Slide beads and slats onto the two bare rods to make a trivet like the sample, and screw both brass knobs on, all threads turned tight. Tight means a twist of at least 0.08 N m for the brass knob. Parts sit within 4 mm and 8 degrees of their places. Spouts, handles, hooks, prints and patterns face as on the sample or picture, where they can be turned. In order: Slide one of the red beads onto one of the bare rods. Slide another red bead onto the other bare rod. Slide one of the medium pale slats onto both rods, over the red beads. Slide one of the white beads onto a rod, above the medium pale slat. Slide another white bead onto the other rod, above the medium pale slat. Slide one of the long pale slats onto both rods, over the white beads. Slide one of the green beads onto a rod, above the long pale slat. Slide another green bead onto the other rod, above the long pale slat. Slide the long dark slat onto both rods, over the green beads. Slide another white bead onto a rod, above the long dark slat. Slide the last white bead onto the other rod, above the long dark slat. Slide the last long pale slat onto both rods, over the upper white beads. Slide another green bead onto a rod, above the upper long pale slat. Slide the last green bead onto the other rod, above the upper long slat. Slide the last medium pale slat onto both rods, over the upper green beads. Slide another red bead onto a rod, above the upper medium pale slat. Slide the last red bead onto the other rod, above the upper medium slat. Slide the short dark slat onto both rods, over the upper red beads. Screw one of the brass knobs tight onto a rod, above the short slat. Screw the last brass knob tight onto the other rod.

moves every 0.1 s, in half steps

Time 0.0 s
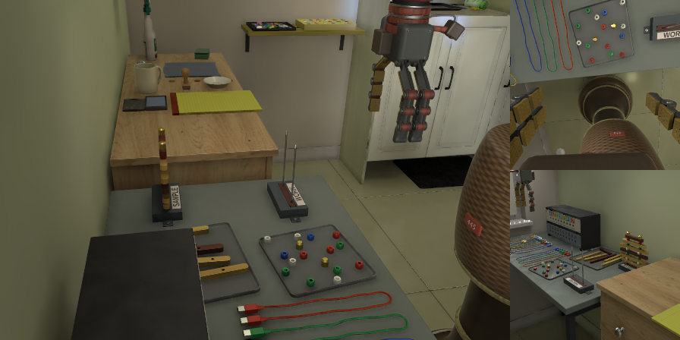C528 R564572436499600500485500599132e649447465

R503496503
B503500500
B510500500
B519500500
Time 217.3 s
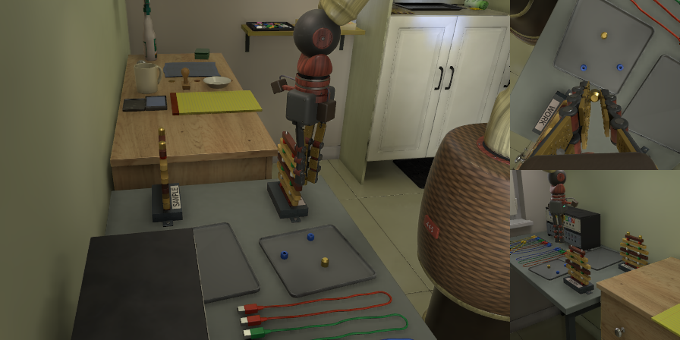C528 R531604454499600500437500422013e601459463

R498414564502462499500
R496430581499464498500
R495450595499464498500
R495464602502466499500
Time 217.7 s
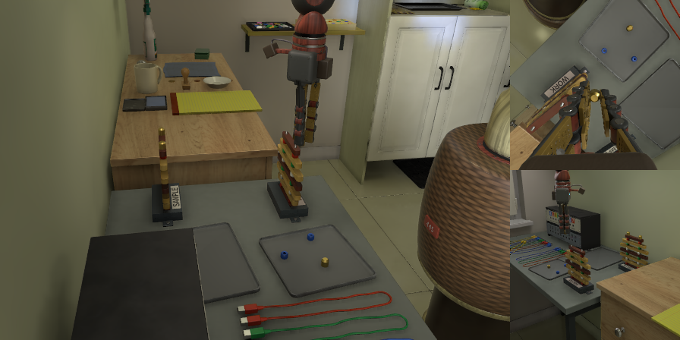C528 R530591468500600499457499410013e609454470

R497480598503474500500
R499492584503482500500
R502508553
R501516523
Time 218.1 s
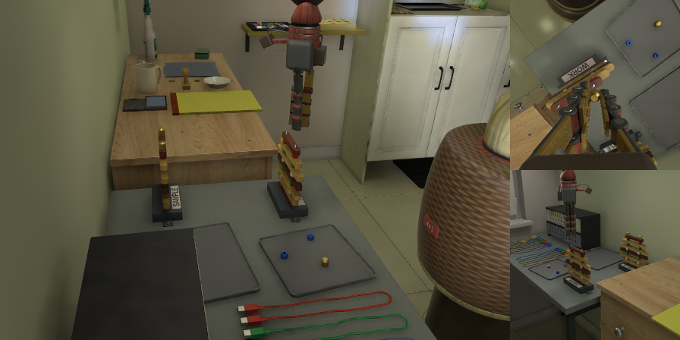C528 R529590486500600500470500405013e609453476

R502514506
hold
hold
hold
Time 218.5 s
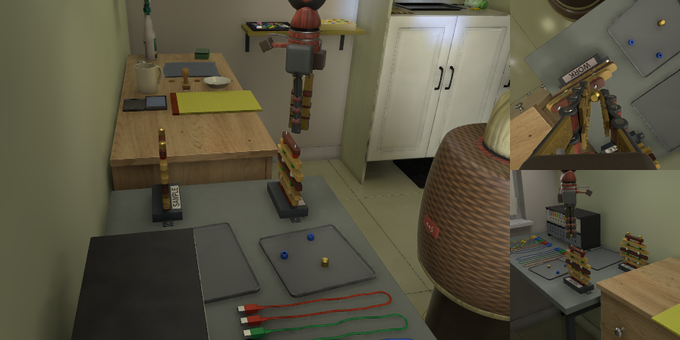C528 R529592486500600500470500405013e608454476

hold
hold
R500496500
hold
R502496499
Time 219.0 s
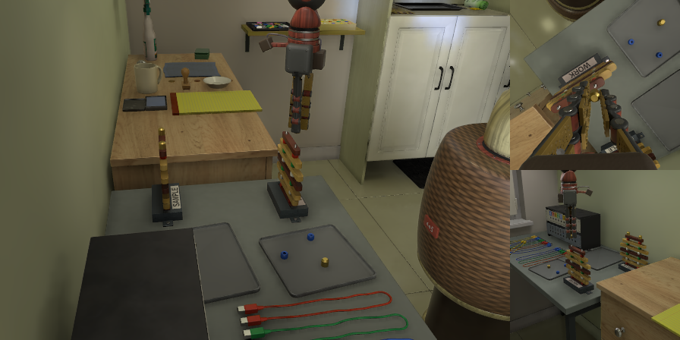C528 R529591486500600500470500405013e608454476

hold
hold
hold
R503506500
R503516500
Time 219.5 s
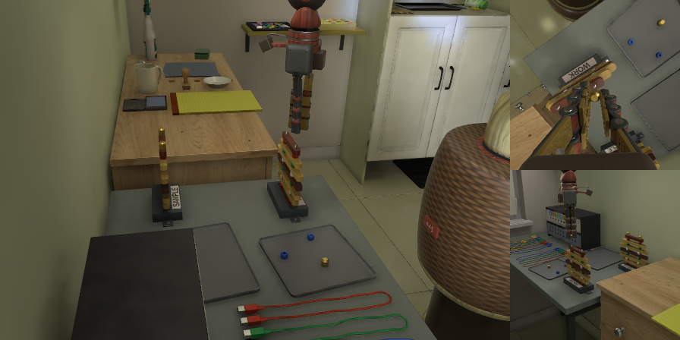C528 R529591486500600500470500405013e608454476

R503526500
R501528502
R501522502
R503514500
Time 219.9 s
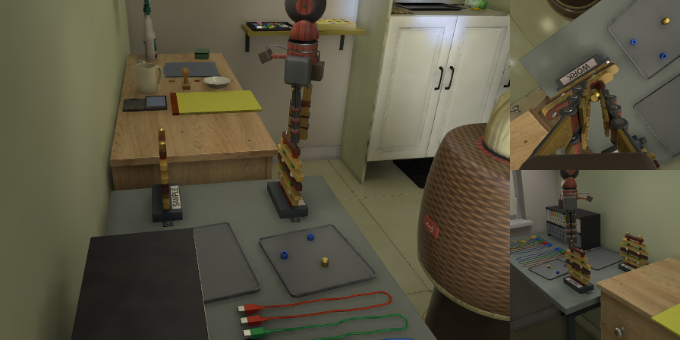C528 R529598486500600500470500405013e604457476

R504508499
R504506499
hold
hold
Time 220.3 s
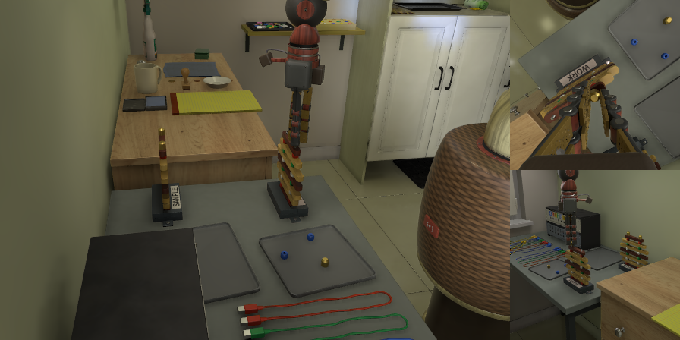C528 R529599486500600500470500405013e604457476

R502500499500528500500
R502500499500558500500
R503500500500586500500
R503500500498604501500
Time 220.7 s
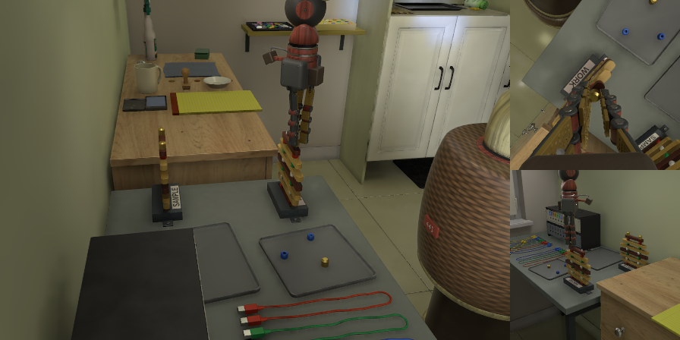C528 R529599486500600500437500422013e604457476

R503500500500612500500
R503500500500614500500
R502500499500614500500
R504500499500616500500
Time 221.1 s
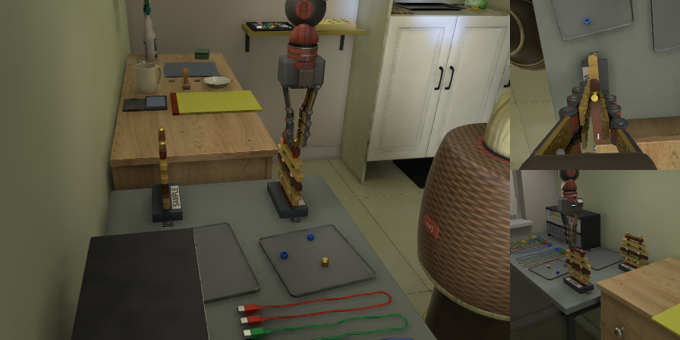C528 R529599486500600500400500493013e604457477

R504500499500616500500
R504500499500614500500
R502500499502614499500
R502500499502616499500
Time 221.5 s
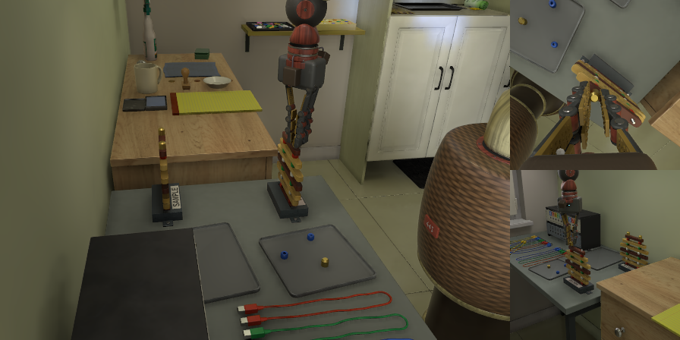C528 R529599486500600500428500569013e604457476

R503500500500616500500
R504500499500614500500
R504500499500614500500
R504500499500616500500
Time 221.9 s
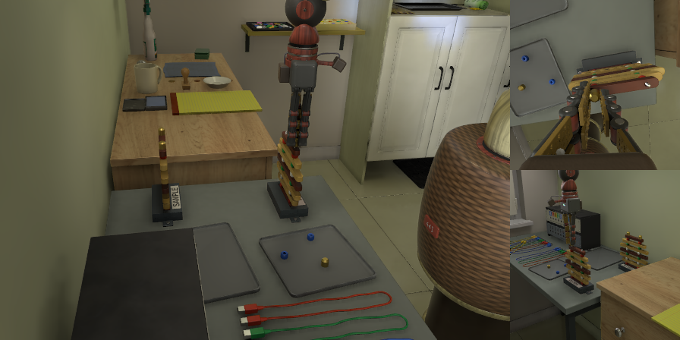C528 R529599486500600500492500600013e604457476

R504500499500616500500
R504500499500614500500
R502500499500614500500
R502500499500616500500
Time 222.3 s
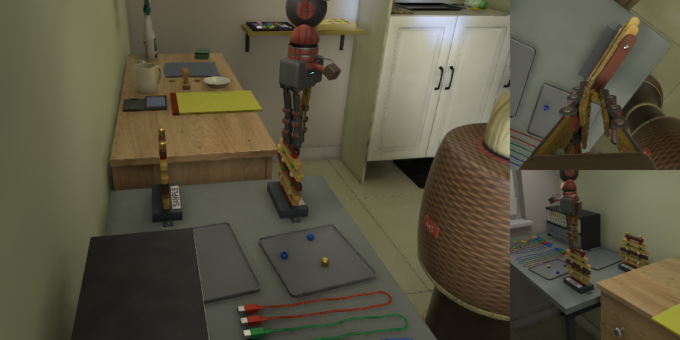C528 R529599486500600500576500565013e604457476

R503500500500616500500
R504500499500614500500
R504500499500614500500
R504500499500616500500
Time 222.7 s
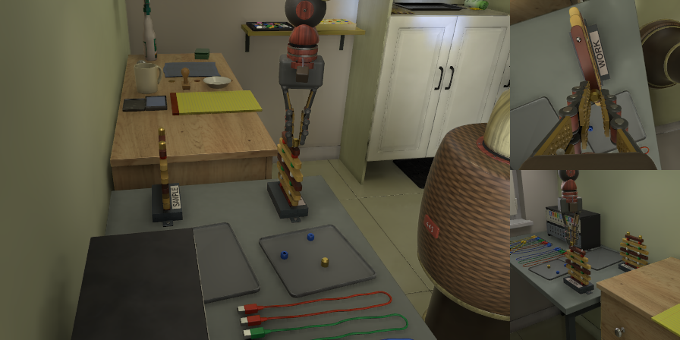C528 R529599486500600501599500488013e603457476

R503500500500616500500
R503500500500614500500
R503500500500614500500
R503500500500612500500
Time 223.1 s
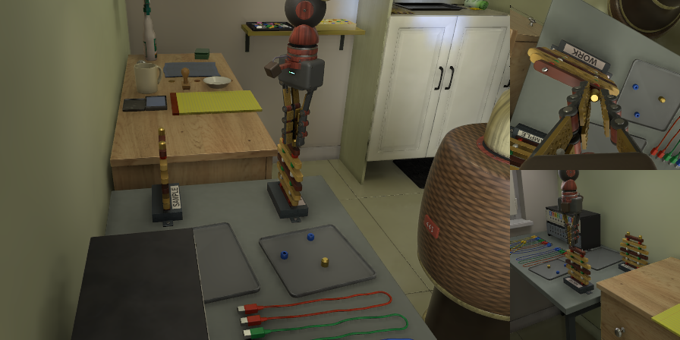C528 R529599486500600500566500425013e603457476

R503500500500598500500
R503500500500576500510
R503500500500544500509
hold
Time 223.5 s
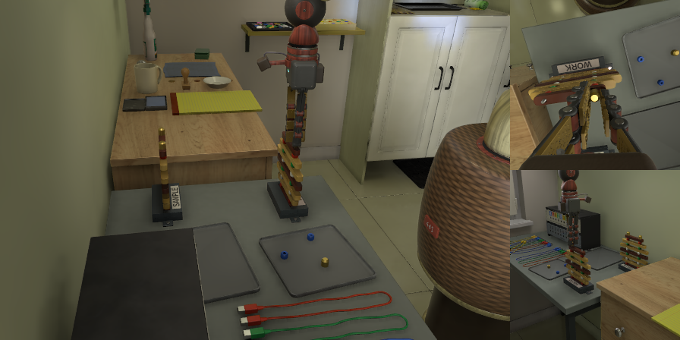C528 R529600486500600500506500400015e603457476

hold
hold
hold
R503496500498496501500
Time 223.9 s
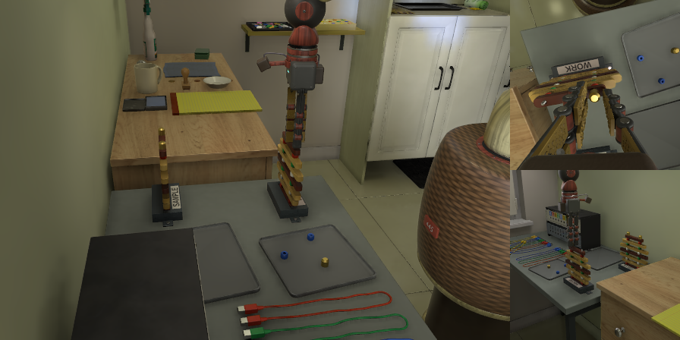C528 R529600486500600500505500400023e603457476

R503496500498472501500
R503498500500444500500
R502498499500416500500
R502496499500396500500
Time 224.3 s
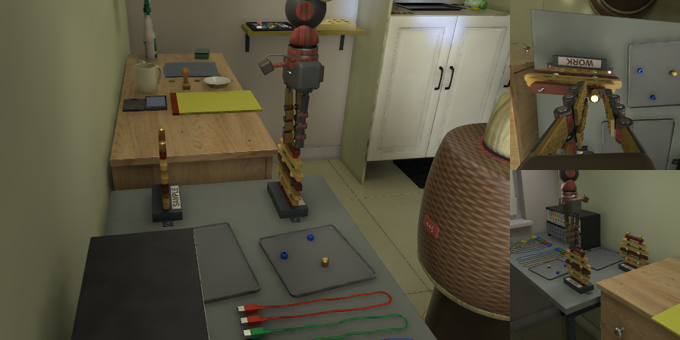C528 R529600486500600500542500409023e603457476

R503496500500388500500
R503496500500386500500
R503498500498386501500
R501498502498386501500
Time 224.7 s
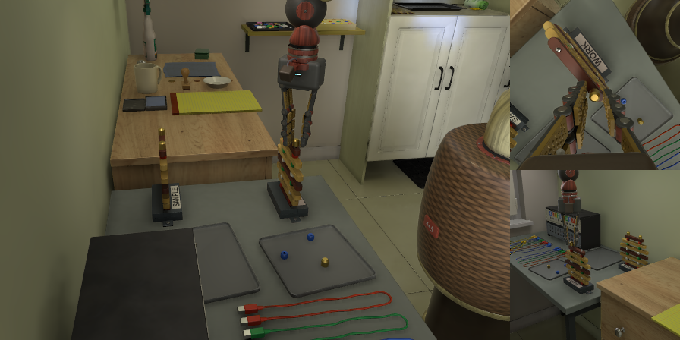C528 R529600486500600500595500469023e604457476

R501498502500388500500
R500496500500388500500
R502496499499386498500
R503496500500386500500
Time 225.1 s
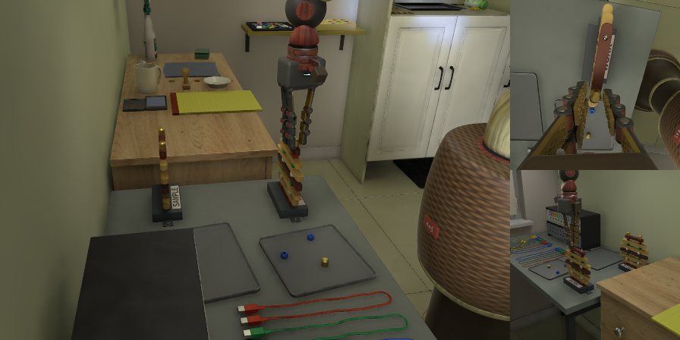C528 R529600486500600500592500540023e603457476

R503498500500386500500
R503498500500386500500
R503496500500386500500
R503496500500386500500
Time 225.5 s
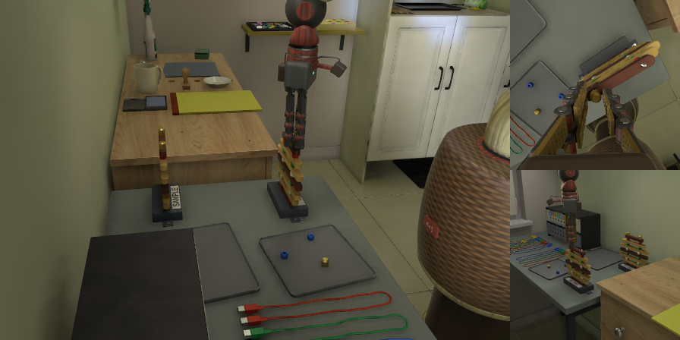C528 R529600486500600500521500598023e604457476

R503498500500388500500
R501498502499388498500
R501498502499386498500
R500496500498386501500
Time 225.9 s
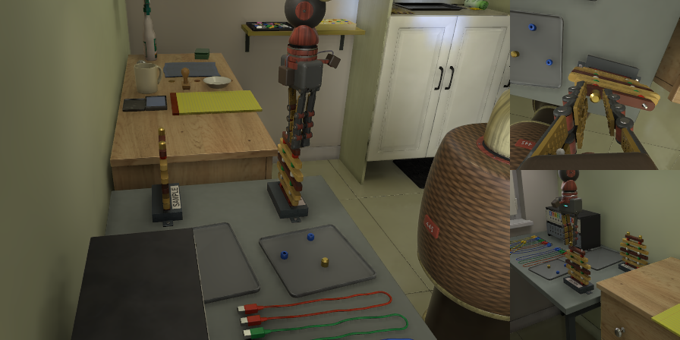C528 R529600486500600500442500582023e603457477

R503498500498386501500
R504496499500386500500
R503496500500386500500
R502496499500386500500
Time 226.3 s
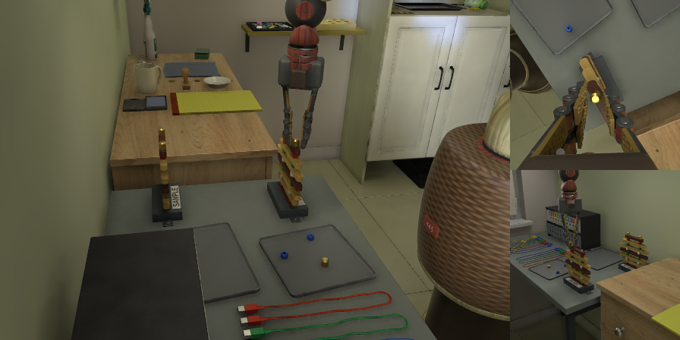C528 R529600486500600500401500512023e603457476

R503498500500388500500
R503498500498388501500
R501498502498386501500
R501496502500388500500
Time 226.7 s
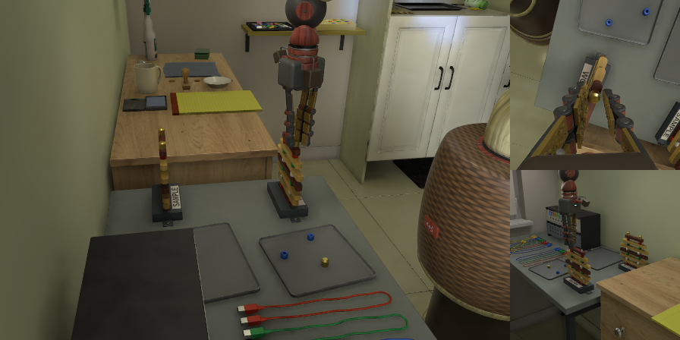C528 R529600486500600500424500435023e603457477

R502496499500404500500
R502496499500426500500
R503498500500458500500
hold
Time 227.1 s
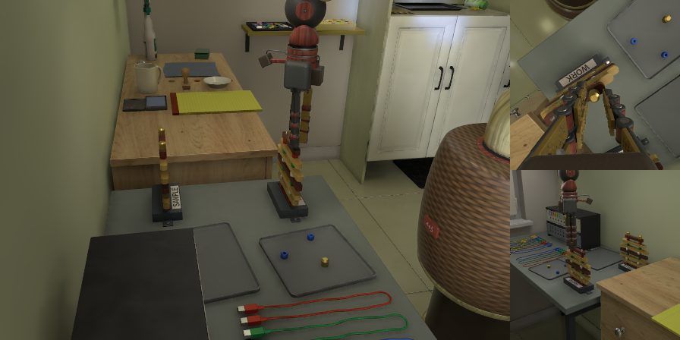C528 R529600486500600500470500405022e603457476

hold
R503496500500502500478
hold
hold
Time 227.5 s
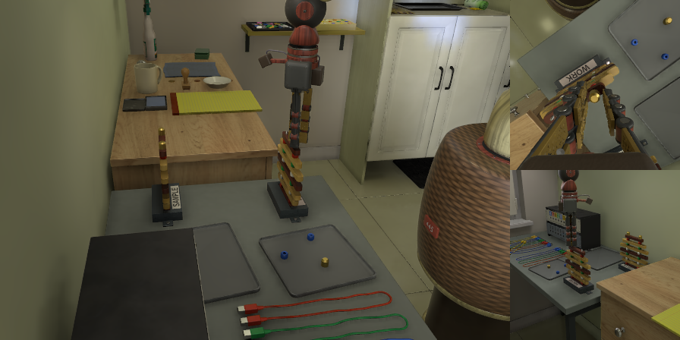C528 R529600486500600500470500405023e603457476

hold
hold
hold
hold
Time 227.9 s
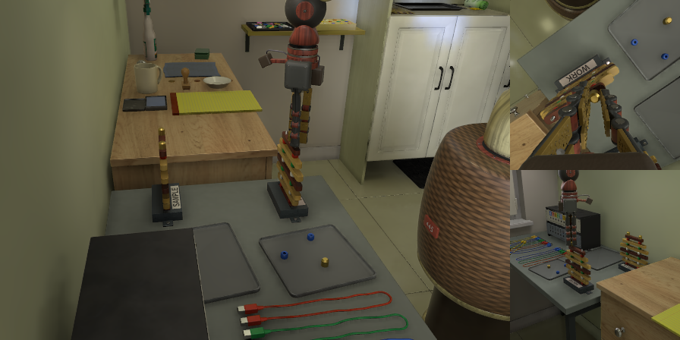C528 R529600486500600500470500405014e603457476

hold
hold
hold
R502498499500526500500
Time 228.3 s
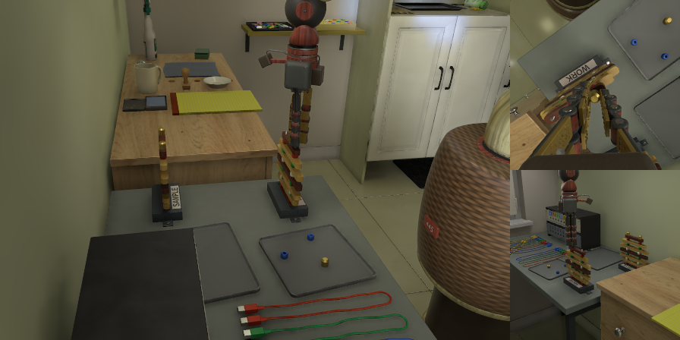C528 R529600486500600500470500405014e603457476

R503498500500558500500
R503498500500586500500
R503498500501604502500
R503498500501612502500
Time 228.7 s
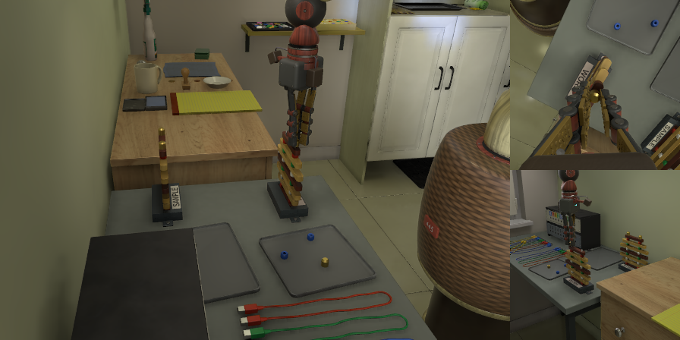C528 R529600486500600500423500437014e603457477

R503498500500612500500
R502498499500612500500
R502498499502614499500
R502498499502614499500
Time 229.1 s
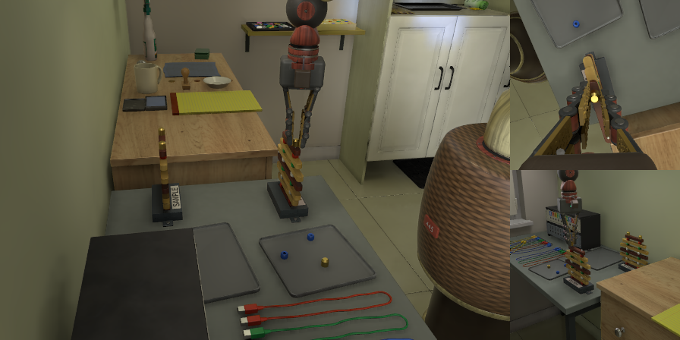C528 R529600486499600500400499504014e604457476

R503498500500614500500
R503498500500614500500
R503498500500614500500
R503498500499614498500
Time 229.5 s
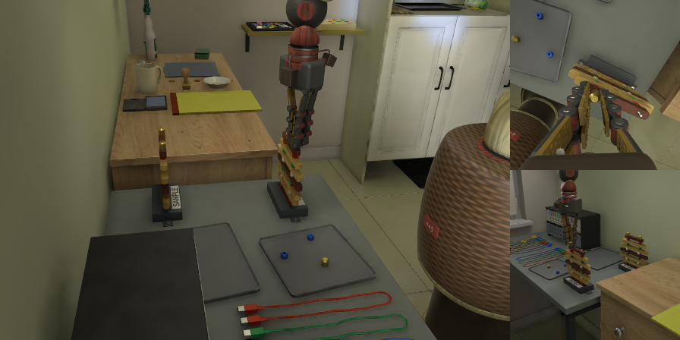C528 R529600486499600500444499583014e604457476

R503498500499614498500
R503498500500614500500
R502498499500614500500
R502498499500614500500
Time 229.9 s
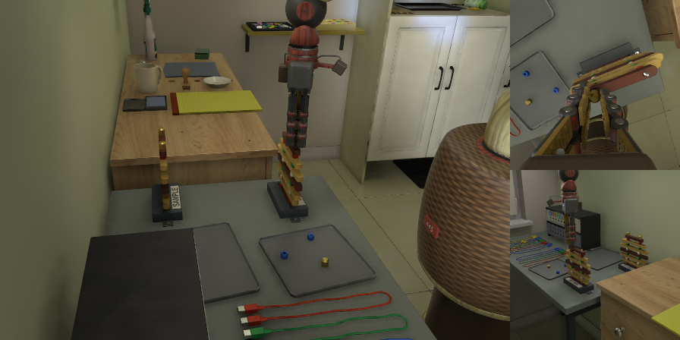C528 R529600486500600500514500599014e603457476

R502498499500614500500
R503498500500614500500
R503498500498612501500
R503498500498612501500
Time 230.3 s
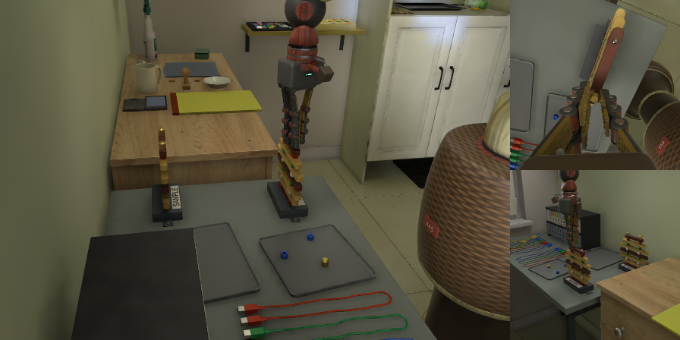C528 R529600486500600500588500548014e603457476

R502498499500614500500
R502498499500614500500
R502498499501614502500
R503498500501614502500
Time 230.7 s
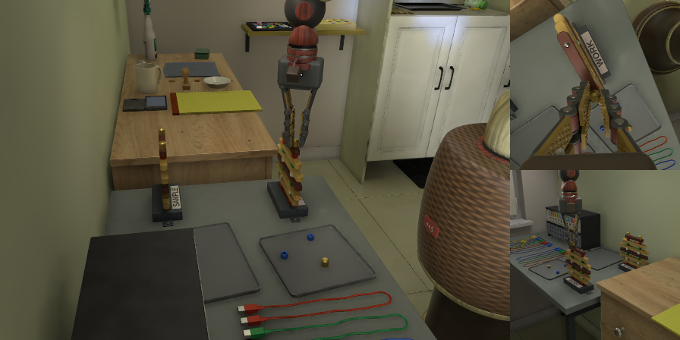C528 R529600486500600500597500477014e603457477

R503498500501614502500
R503498500500614500500
R502498499500610500500
R502498499500594500500
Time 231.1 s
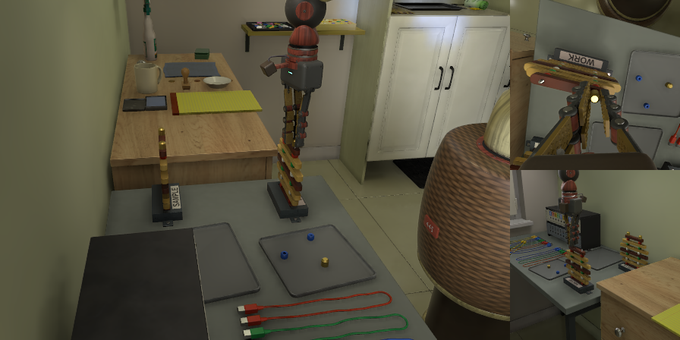C528 R529600486500600500539500408014e603457477

R502498499501574502510
R503498500500542500508
R503498500500516500500
hold
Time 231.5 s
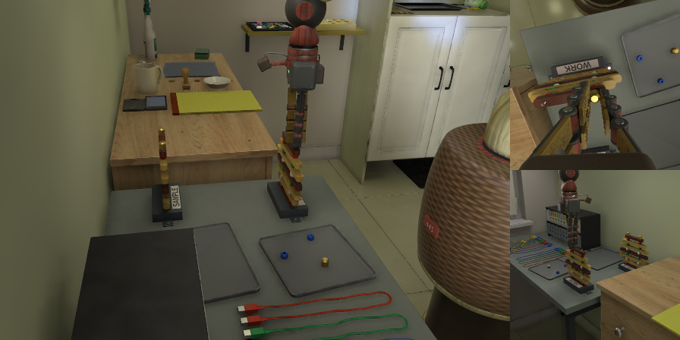C528 R529600486500600500505500400014e603457477

hold
hold
R503496500500494500500
R503496500500472500500
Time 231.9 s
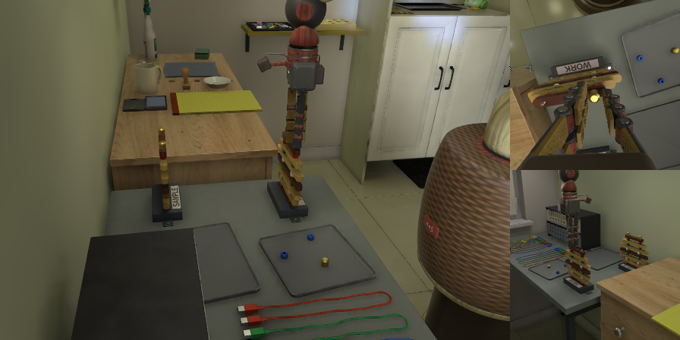C528 R529600486500600500507500400022e603457477

R500496500500444500500
R500496500500416500500
R503498500500396500500
R503498500498388501500
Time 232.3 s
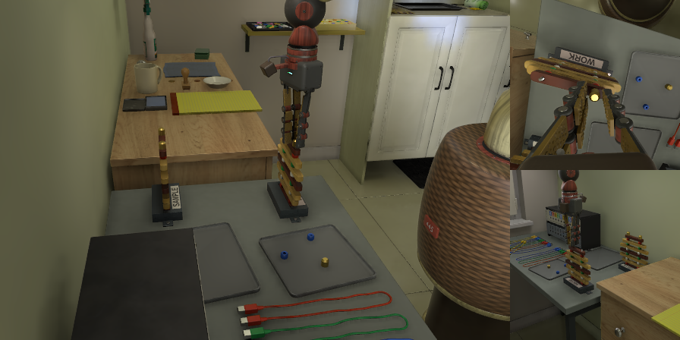C528 R529600486500600500559500419022e603457476

R503498500498386501500
R503496500500386500500
R503496500500386500500
R500496500500388500500
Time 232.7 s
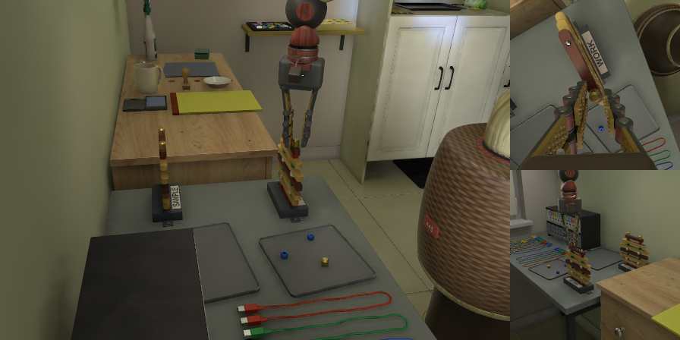C528 R529600486500600500599500490022e603457476

R501498502500388500500
R503498500499386498500
R503496500499386498500
R503496500500386500500
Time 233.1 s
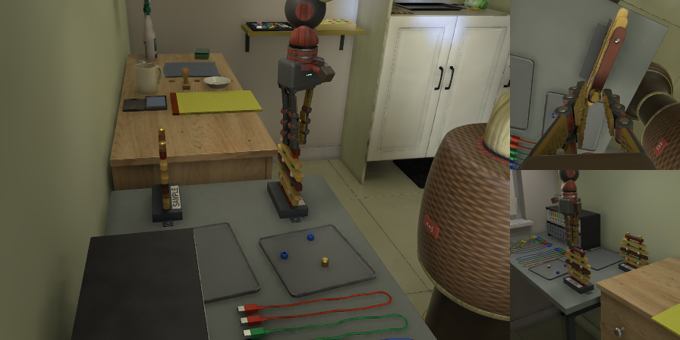C528 R529600486500600500581500558022e603457476

R503498500498386501500
R503498500498386501500
R501496502500386500500
R503496500500386500500
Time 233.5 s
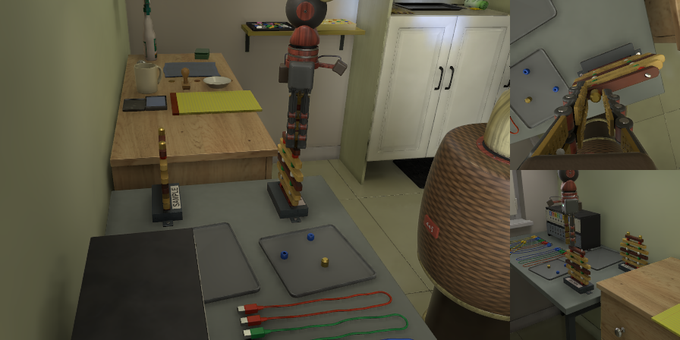C528 R529600486500600500501500600022e603457477

R502498499500388500500
R502498499500388500500
R501496502500386500500
R501496502500386500500
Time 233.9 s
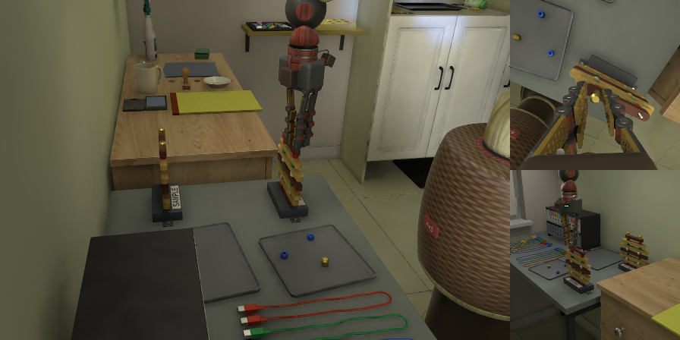C528 R529600486500600500427500568022e603457476

R503498500500386500500
R503498500500386500500
R503498500500386500500
R503496500500386500500
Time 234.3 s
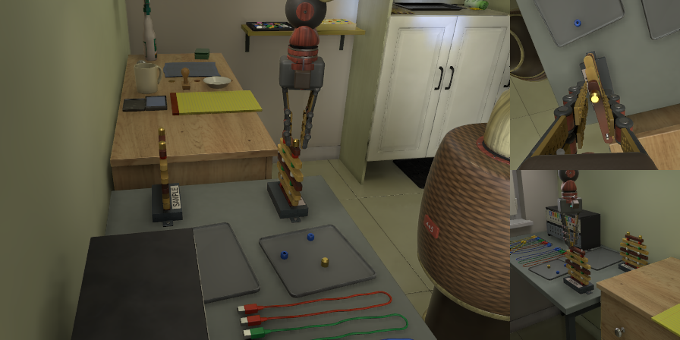C528 R529600486500600500400500491022e603457476

R502496499499386498500
R502496499497388500500
R501498502498390501500
R503498500500404500500
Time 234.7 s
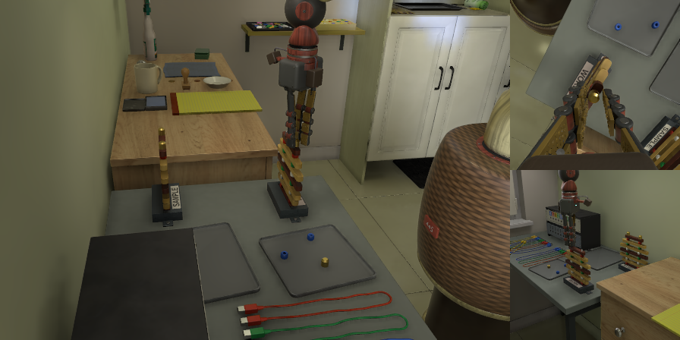C528 R529600486500600500439500421022e603457477

R503496500500426500500
R502496499500458500500
hold
R503498500
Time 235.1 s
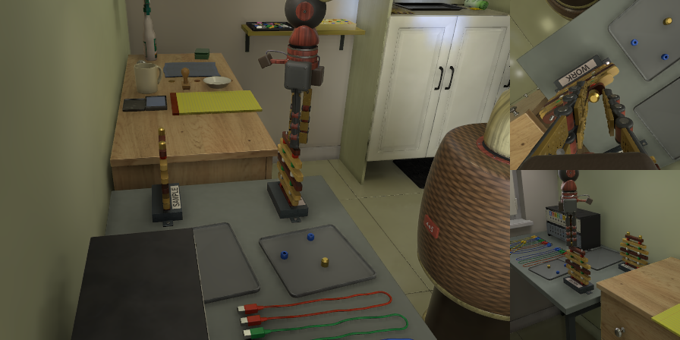C528 R529600486500600500470500404022e603457476

R501498502500502500478
hold
hold
hold
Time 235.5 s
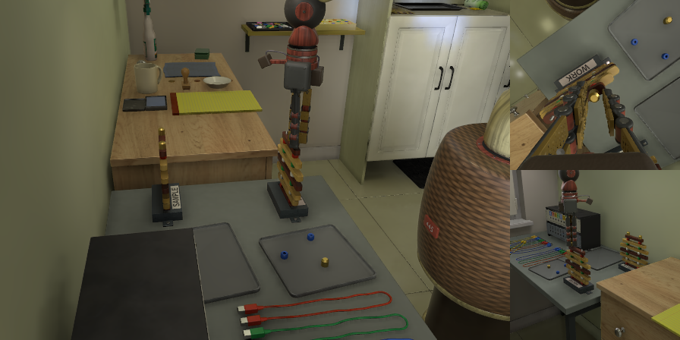C528 R529600486500600500470500405022e603457476

hold
hold
hold
hold
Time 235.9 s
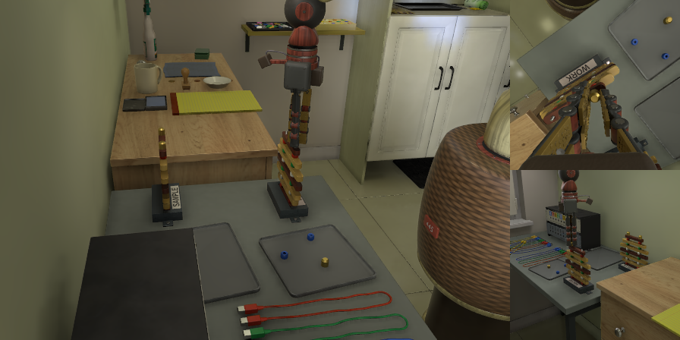C528 R529600486500600500470500405014e603457476

hold
hold
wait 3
R503496500
R504496499
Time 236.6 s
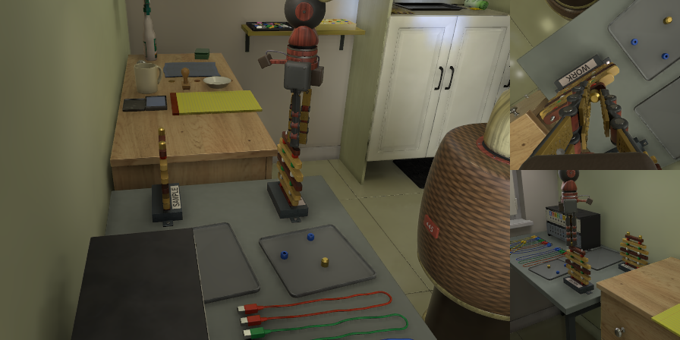C528 R529600486500600500470500405013e603457476

hold
hold
hold
R503496500500526500500
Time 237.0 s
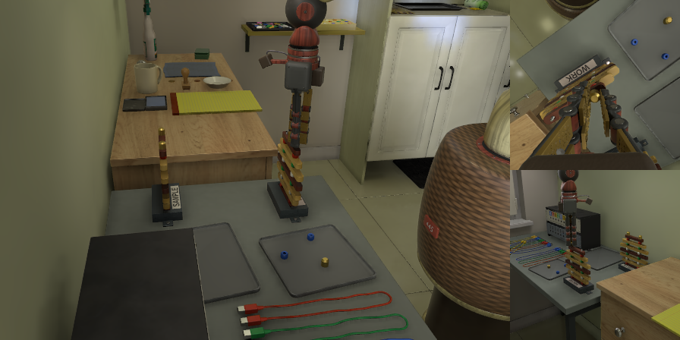C528 R529600486500600500470500405013e603457476

R503496500500558500500
R503496500500586500500
R503496500500602500500
R502496499500612500500
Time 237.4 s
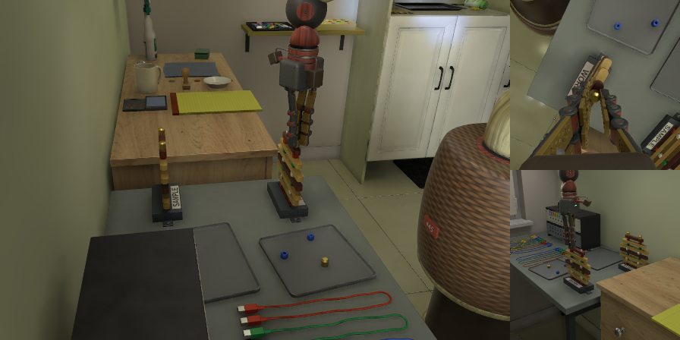C528 R529600486500600500430500429013e604457477

R502496499500614500500
R502496499502614499500
R503496500500614500500
R503496500500614500500
